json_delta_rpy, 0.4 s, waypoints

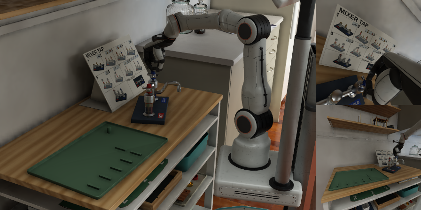R 540 -342 167, 1 0 -100, 78 -63 1, 0, tips 23 58 152, 27 72 154, 9 61 92, -14 59 82, -31 59 74. Base. Camera 106 1601 857, 19 -90 -40, -98 -21 1

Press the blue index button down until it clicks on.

{"arm": {"position": {"x": -0.9, "y": -0.8, "z": 8.9}, "rotation": {"roll": 0.2, "pitch": 0.4, "yaw": 0.3}, "grip": 0.07, "thumb": {"thumb_x": 1.1, "thumb_y": -14.0, "thumb_z": 2.6}, "index": {"index_x": -3.0, "index_y": 17.0, "index_z": 3.0}, "middle": {"middle_x": 0.1, "middle_y": -0.7, "middle_z": 10.1}, "ring": {"ring_x": -0.5, "ring_y": 0.2, "ring_z": 9.6}, "little": {"little_x": 0.5, "little_y": -2.9, "little_z": 11.4}}, "base": {"forward": 0.0, "left": -0.7, "turn_left": 0.0}}
